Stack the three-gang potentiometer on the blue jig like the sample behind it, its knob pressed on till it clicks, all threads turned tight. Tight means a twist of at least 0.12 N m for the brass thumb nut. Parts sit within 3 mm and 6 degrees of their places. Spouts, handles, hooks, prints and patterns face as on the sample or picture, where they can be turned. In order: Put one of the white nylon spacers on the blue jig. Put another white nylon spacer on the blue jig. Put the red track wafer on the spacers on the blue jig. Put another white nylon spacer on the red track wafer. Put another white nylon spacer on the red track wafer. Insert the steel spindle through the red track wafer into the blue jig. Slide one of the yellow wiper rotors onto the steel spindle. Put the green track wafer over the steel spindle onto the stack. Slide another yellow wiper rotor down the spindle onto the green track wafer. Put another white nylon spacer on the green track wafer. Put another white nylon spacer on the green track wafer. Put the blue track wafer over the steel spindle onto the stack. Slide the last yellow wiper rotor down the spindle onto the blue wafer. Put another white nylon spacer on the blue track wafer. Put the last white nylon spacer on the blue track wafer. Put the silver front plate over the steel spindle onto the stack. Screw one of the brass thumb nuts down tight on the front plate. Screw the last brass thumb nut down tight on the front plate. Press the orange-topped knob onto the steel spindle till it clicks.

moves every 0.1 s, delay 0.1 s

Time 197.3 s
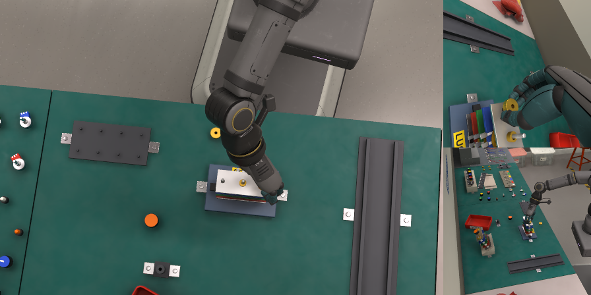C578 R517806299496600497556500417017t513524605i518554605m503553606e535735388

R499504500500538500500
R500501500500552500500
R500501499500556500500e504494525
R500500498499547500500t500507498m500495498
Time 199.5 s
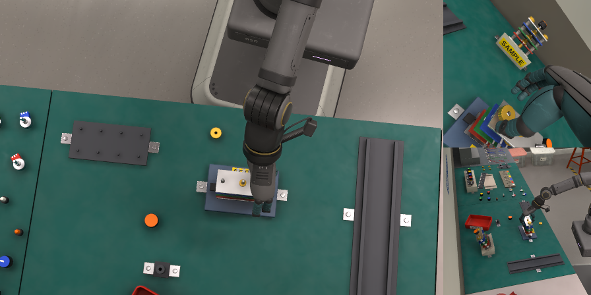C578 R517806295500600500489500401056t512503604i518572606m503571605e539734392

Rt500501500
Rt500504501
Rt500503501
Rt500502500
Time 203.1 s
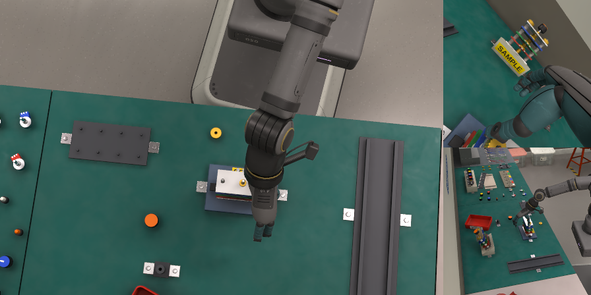C578 R515807286500600500489500401060t523503604i518575606m503575605e542738383

R490501522t494502500
R503501524t491497500
R515501518t491490500
R524501507t495485500
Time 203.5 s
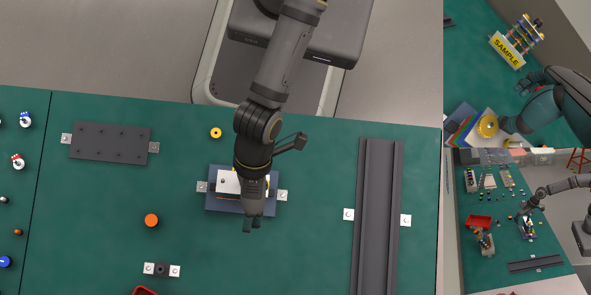C578 R513807292500600500489500401048t508515604i518575606m503575605e539736388

R522501493t502484500
R516500481t509488500
R503500476t512497501
R490500477t511504501
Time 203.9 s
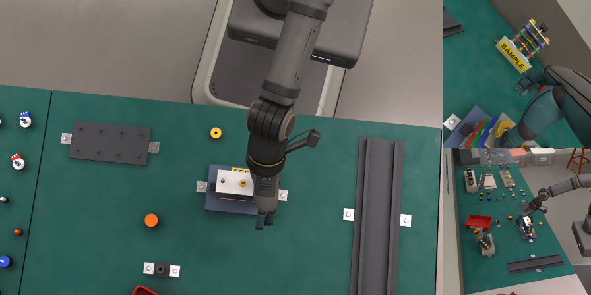C578 R519807290500600500490500401072t510490603i518575606m503575605e541737387

R480500486t507510501
R475500499t500513501
R476500509t496512501
R478500513t488510501
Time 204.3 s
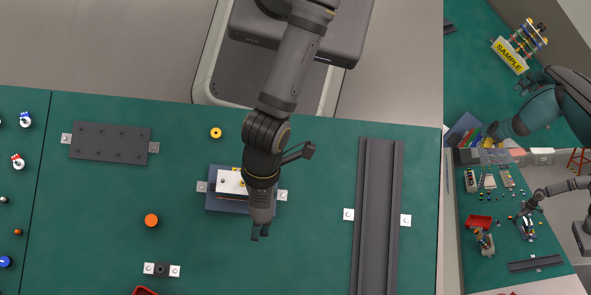C578 R515807287500600500489500401063t530499603i518575606m503575605e541737384

R481495512t483508501
R485488508t477505502e497497507
R495485515t473502502
R508485529t469500502
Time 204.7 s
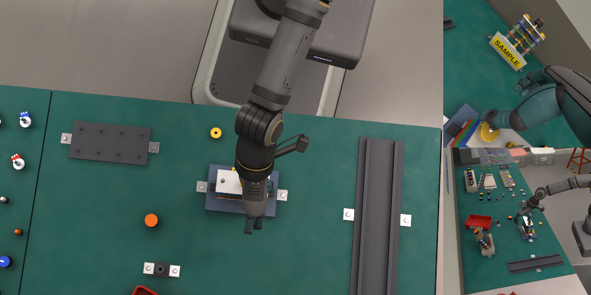C578 R513805290500600499488499401054t536509602i518575606m503575605e539736387

R515496535t467498501
R519509529t484494499
R513513516t501495500
Rt507496501
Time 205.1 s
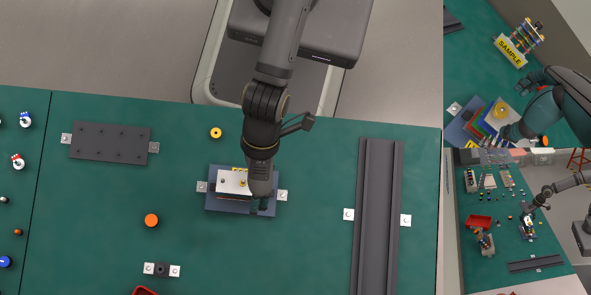C578 R516805298500600499489499401056t504506604i518575606m503575605e535733396

R502505502
Rt504499500
R500501500
hold
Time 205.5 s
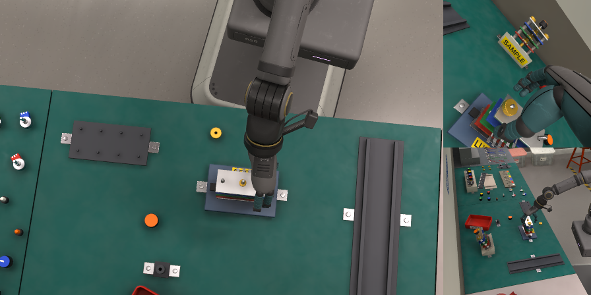C578 R517807299500600500489500401059t512503604i518575606m503575605e534733397

Rt501501500i500501500m500499500
R500500500499495504500t500507500i500495500m500494500
R501499501497487511500t500512500i500489500m500488500
R501499501497479513500t500512500m500488500
R500500501497474510500t500512500i500489500m500488500
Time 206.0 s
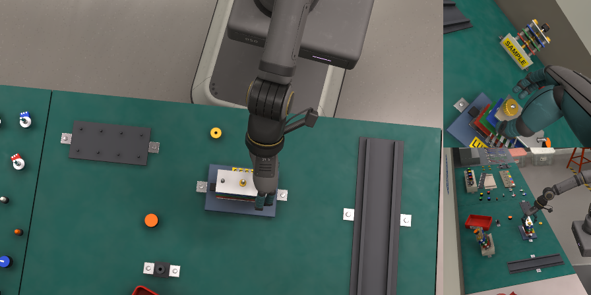C578 R517807299495600498496498400044t512511604i518568606m503567605e534733398

R499500501499472506500t500510500i500488500m500488500
R499501501499472502500t500509500i500487500m500488500
R499500500499472501500t500509500i500493500m500495500
R499500500499471500500t500503500i500498499m500500499
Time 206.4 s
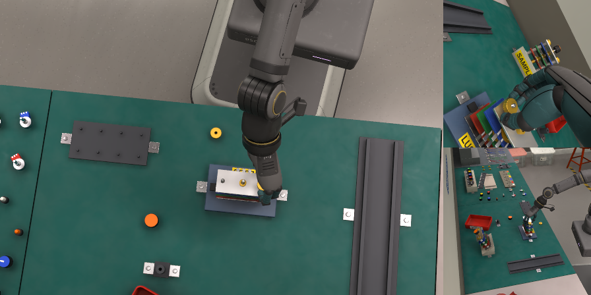C578 R517807300489599494523497403020t513522604i518556606m503555606e533733398

R499500500499471500500t500498500i500496499m500498499
R499501500500471499500t501509497i500488497m501493498
R499501500500476499500t502520493i499482495m501490497
Rt503527489i499479492m501489496
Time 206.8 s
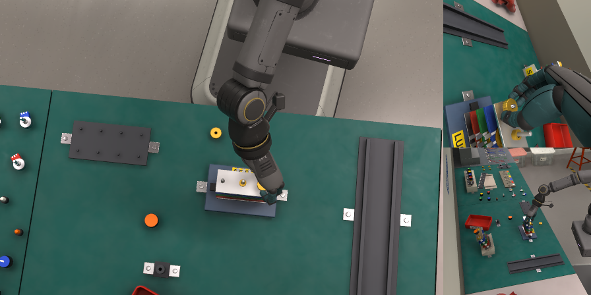C578 R517807299492599491553497415016t513525604i518553606m503552605e534734391

R499501501500493500500t502527489
hold
R500501501500508500500t501525489
R499501502500521500500t501524490i498481492
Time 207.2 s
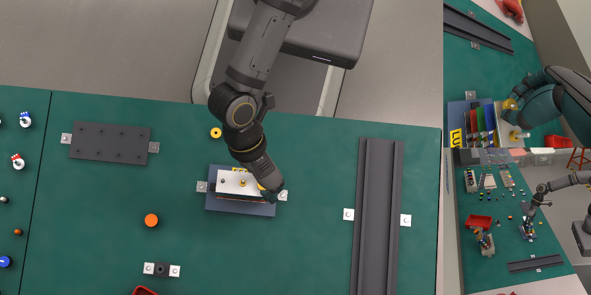C578 R517807299492599490558496418014t514526604i519553606m503552605e534735390

R499501503500533500500t501522491i498483493m500492496
R499501503501541501500t501520492
R499500503500543501500t502518493i498485494
R499500503500543500500t505516494m501489496
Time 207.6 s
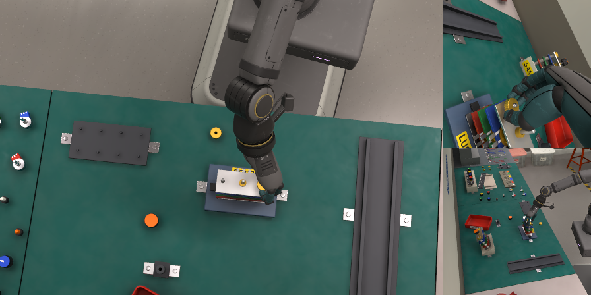C578 R517807300489599495526498403015t510527603i520554606m502555606e533733397

R499500503499542500500t506516494i497483493m501487495
R499500502499543500500t506518493i497481492m502485494
R498500502498545500500t507518493i497480492m501483493
R497500502498548501500t507519492m502482492e524503490
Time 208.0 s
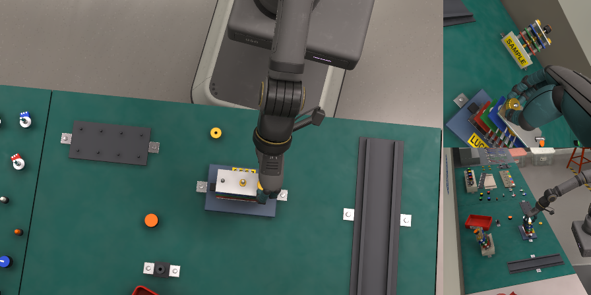C578 R518807300488599500483498401013t510529603i521552605m503558606e532732400

R498501501499549501500t508520492i495479492m501480492
R498501501499549501500
R499502501499546501500t509520492i493481492
R500502502499534501500t510520492
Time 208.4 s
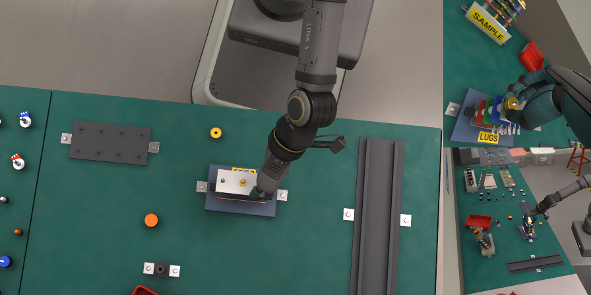C578 R518807300489599505439497421009t509530603i526548605m504556606e543735394

Rt511516494i491485493m500486495
Rt512513495i491487494m500486495
Rt510510497i491490496m500487495
Rt507508498i492492497
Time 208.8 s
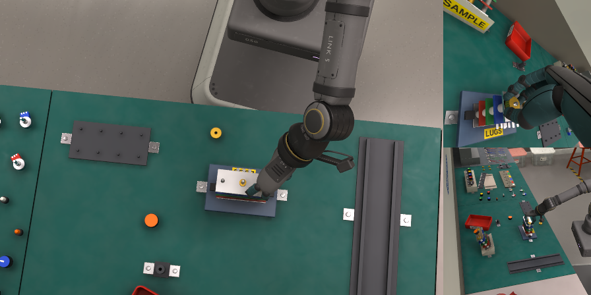C578 R519807299489599505427496431008t516532602i521548605m502559607e549737391

R496501506501502500500t498506498i496494498m501487496
Rt495502499
Rt495500499i498496498m502488496
R495501507t497500500i499497499m502491498
R494501504t500501500i500499499m501497499
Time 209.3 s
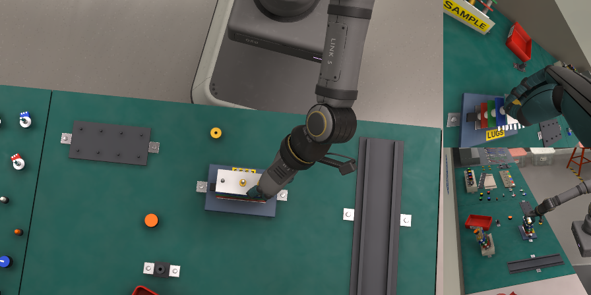C578 R519807299489599506427496432005t517535601i519547605m501559607e549737391

R493500501t501500500i500498500m500501500
R493500500501501500500t500499500i499499500m499501500
R494500500t499498500i499500500m499502500
R494500501500500500500t498498500i499502499m500503499
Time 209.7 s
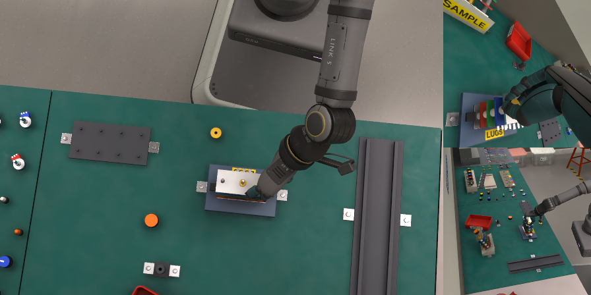C578 R519807299489599506427496432008t520533602i520549605m501560607e549737390

R495500502500497500500t497492501i500509500m500505499
R495500502500486500500t495485502i499515500m501505499
R496499503500473500500t492481502i498517500m502501499
R498499502500462500500t491482501i498514499m502499499
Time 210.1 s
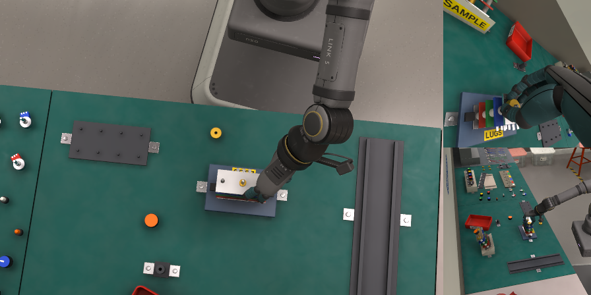C578 R517807299489599506431497428025t517524603i520559605m502565606e546736392

R500498501499456500500t496493501i498504500m501498499
R500498501500454500500t500500501i499497501
R499498501500453499500t502504501
R499498502500454500500
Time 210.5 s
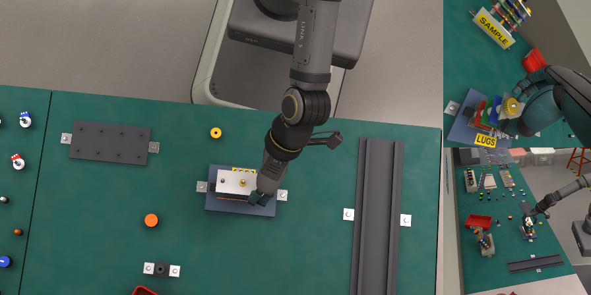C578 R517807299488599502468498405038t512514605i518565605m503563605e535733398

R498498501499455500500
R497498501499455501500
R497499500499455500500
R499499499498453500500
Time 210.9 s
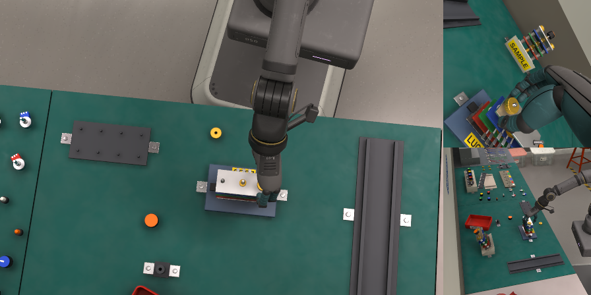C578 R517807300488599497508498400034t513516605i517563605m503563605e532733399

R500499498497454499500
R500499498497464499500
R499499498498477499500
hold
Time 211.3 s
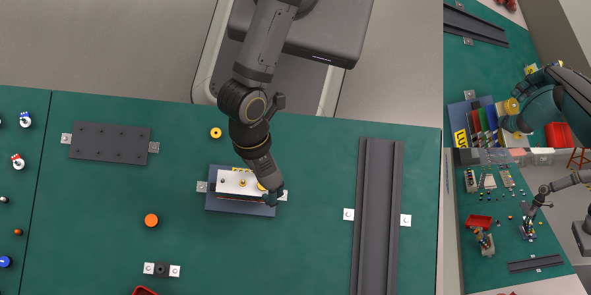C578 R517807300491599491554497416034t513516605i517563605m503563605e533734391

hold
Rt499500499
hold
Rt499503499i500497500m500498500
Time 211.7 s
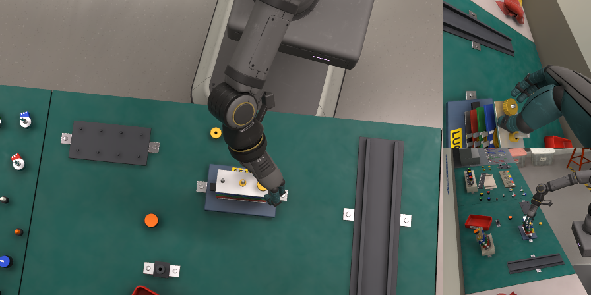C578 R517807299492599490559496420034t513516604i517563605m503563605e533735390

Rt500508500i500492500m500492500
R500501500500501500500t500511500i500488500m500488500
Rt500502500i500498500m500499500
R500501501500502500500t501510498i500493498m501497499
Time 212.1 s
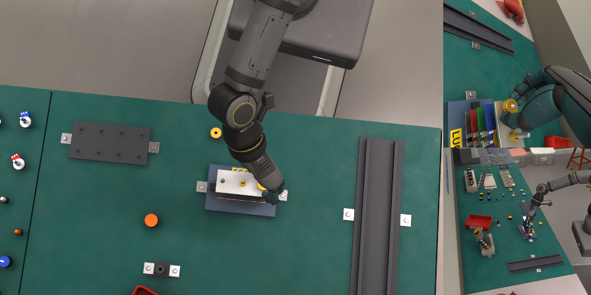C578 R517807299492599490559496419019t512523604i518555606m503555605e533734391

R499501501500512500500t502519493i500487495m501496497
R498501501500525500500t504527489i499481493m501491497
R497500502500537500500m500492497
R497500502500544500500t503518494i499485495m500493498
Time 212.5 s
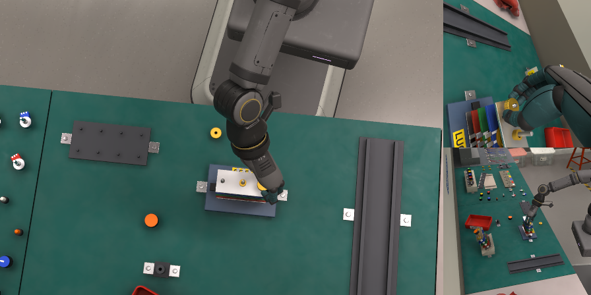C578 R517807300491599492548497412015t512527603i518555605m504555605e533734393

R497499503500545500500i499484494m500492497
R497499503499544500500t505520492i499481493m500490496
R497500503499543500500t507521491i498479492m500487495
R496500502499545500500i498480492
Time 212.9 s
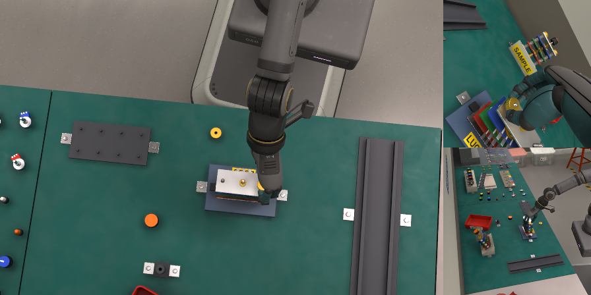C578 R518807300488599497505498400014t508529603i519555605m503558605e531732399

R495500502499547500500t509520492
R495500503499549501500
R496501503500549502500e529505481
R496501504500549502500e536509476
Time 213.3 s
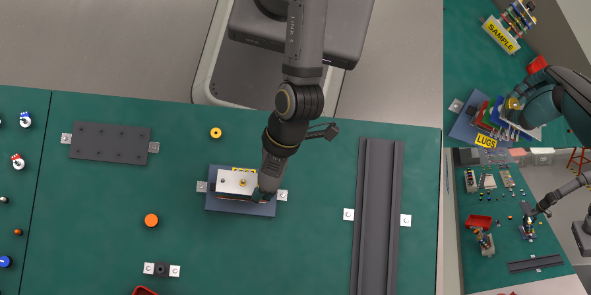C578 R518807300489599502455497411014t510529603i518556605m503557605e535733397

R497502504501541502500
R497502505501528501500t508520491
Rt505522490m501490496
hold
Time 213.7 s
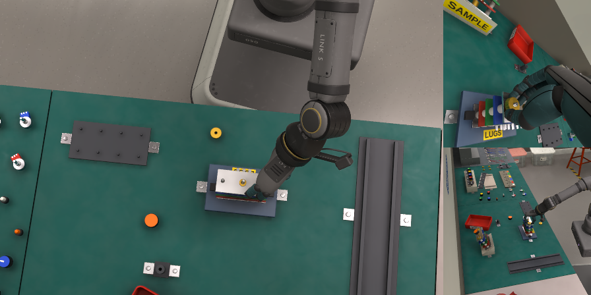C578 R518807299489599505429496429014t510529603i518555605m503557605e543735392

hold
hold
R496501506t507520491i499481493
R496501503t503510497i499491498m500495499
R496500499t500499500i499500500m500500501
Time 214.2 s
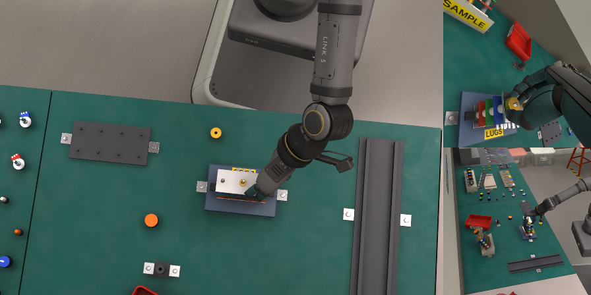C578 R518807299489599505427496432014t508529603i519556605m503558605e544735391

R497500498i499501500m500501500
R497500498501501500500t500499500i499502500m500502500
R497500499t501499500i499503500m500503499
R498500500500497500500t501498500i499505500m500504500
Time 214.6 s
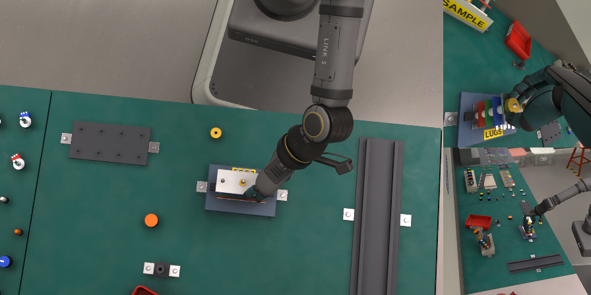C578 R518807299489599506427496432020t507526603i518557605m503560606e545736390

R498500500500486500500t503491500i500508500m500505500
R499499501500473500500t505490501i500508500m500502500
R499499501500462500500i500503500
R499499502500456500500t503497501i500499500m500499500
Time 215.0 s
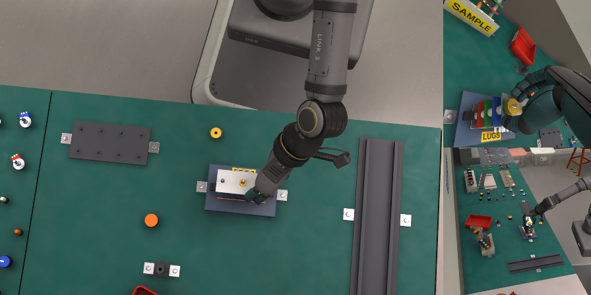C578 R518807299488599504442497419035t511517604i518565605m503563605e540734394

R499499502500453500500
R499499502500453500500i500498500
R499498502500455500500
R498498501499456501500
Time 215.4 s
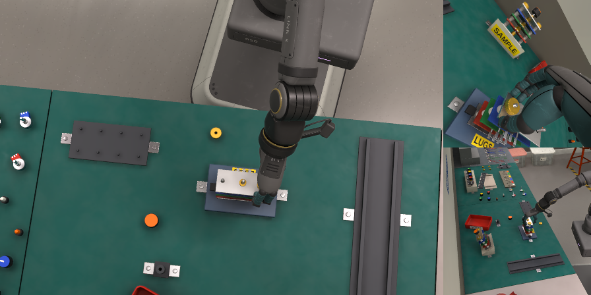C578 R518807300488599499485498401034t512516605i518563605m503563605e533733399

R497499501499456501500
R497500500499454500500
R499500499498461500500
R500499498498473499500
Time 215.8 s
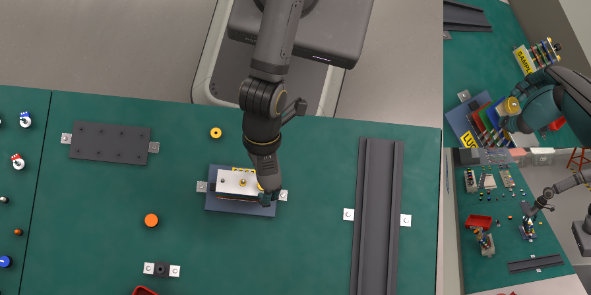C578 R517807300489599495529498404034t512516605i518563605m503563605e532733397

hold
hold
hold
hold
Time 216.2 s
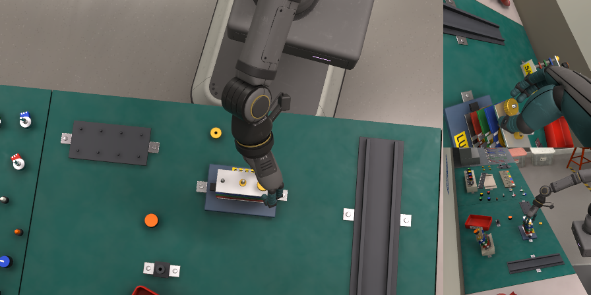C578 R517807300490599492541496409034t513516605i518562605m503563605e532733395

Rt500501500m500499500
Rt500506500i500494500m500493500
R499500500500501500500t500512500i500488500m500488500
Rt501507499i500495499m500497499
R499501500500503500500t502519495i499489497m500494498
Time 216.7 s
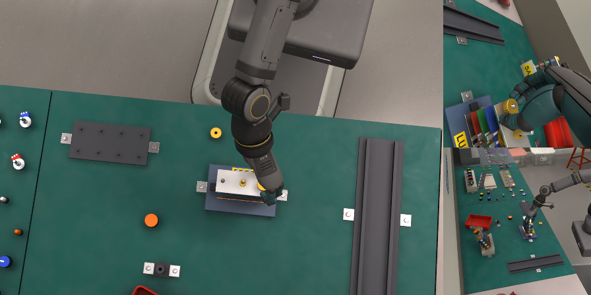C578 R517807300490599492541496409019t513523605i518555606m503555606e532733395

R498501501501515500500t503525490i499484494m501492496
R497501502501528500500t503526488i499482493m501491496
R497500503500537500500t503525489i499482493m500491496
R497499503499541500500t504524490m500489496
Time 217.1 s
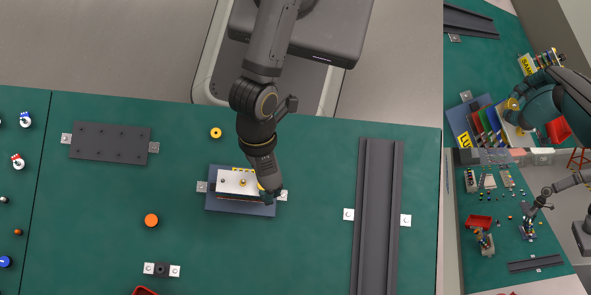C578 R517807300489599496521498402015t511528603i518555605m504557605e531733398

R496499503499542500500t506522491i499481493
R495499503499545500500m501486495
R494500503499548500500
R495501502499550501500m501484494
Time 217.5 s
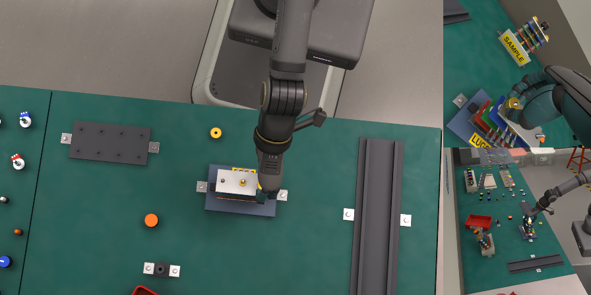C578 R518807300489599499485498401013t510531603i521554605m503559606e531732400

R495501503499545502500t508520491i496480492m501481493
R494501503500533502500
R494501504
Rt510521491i495482493
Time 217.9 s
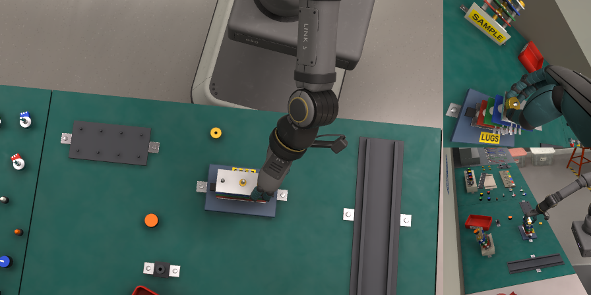C578 R518807300488599503445496417013t509530603i522553605m505558606e536733396

hold
Rt511522490i495481492
hold
hold
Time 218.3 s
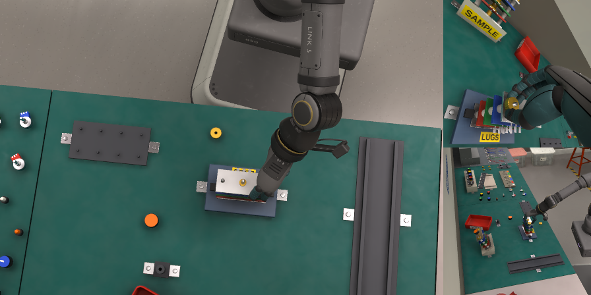C578 R518807300488599503443496418014t511529603i520555605m505557606e537733395

R496501502t506513496i498489497m499491497
R498500498501501500500t499501500i500498500m500499500
R498500497t498499500i501500500m501501500
Ri500501500m501502500
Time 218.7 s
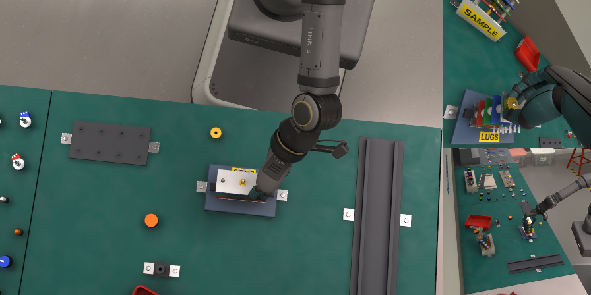C578 R518807299488599504442496418017t510526604i520555606m505558606e537734394

R498500498500500500500t500499499i500502500m500503500
R499500499500497500500t500499499i500503500m500503500
R499500499500485500500t501492500i499508500m499506500
R500499501501472500500t502491500i498506499m499503499
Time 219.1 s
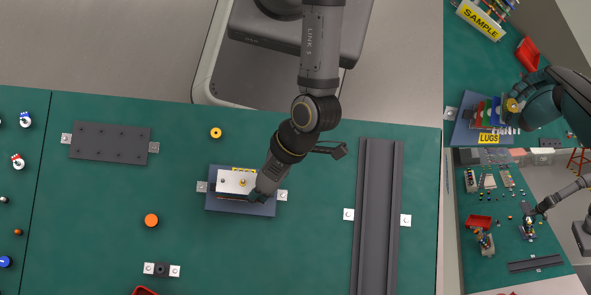C578 R517807299488599504445496417024t510523604i520559606m505561606e537734394

R499499501501461500500t503492501i498503500
R499499502500455500500
R498498502499454500500t501499500i499500500m499499500
R498498501499455500500t500501500
